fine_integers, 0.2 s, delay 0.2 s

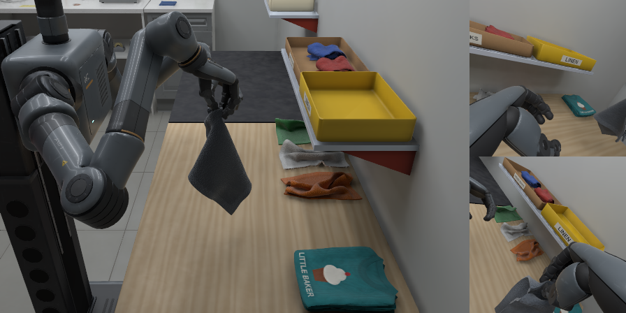R 452 -148 364, 1 0 -100, 91 42 1, 0, tips 16 43 122, 24 57 125, 6 58 125, -13 51 121. L 456 132 258, -9 -81 -58, -99 11 0, 36, tips 17 -23 123, 26 -73 124, 6 -77 124, -15 -77 121. Base. Camera 477 -1061 782, 1 86 -51, 100 -1 0
45194,-14771,36420,16929,26361,64,0,1550,4270,12152,2439,5696,12461,560,5767,12459,-1294,5123,12123,45619,13223,25778,15369,-17169,7939,3554,1697,-2290,12308,2592,-7312,12441,560,-7676,12404,-1526,-7679,12108,0,0,0

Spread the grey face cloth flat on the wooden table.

45196,-14780,36452,18806,25053,48,0,2221,7356,10449,2250,3617,11462,560,4467,11860,-1307,5166,12106,45692,7834,26722,15031,-16208,8781,3654,1708,-2018,12393,2585,-7334,12491,560,-7329,12499,-1526,-7388,12107,1,0,2
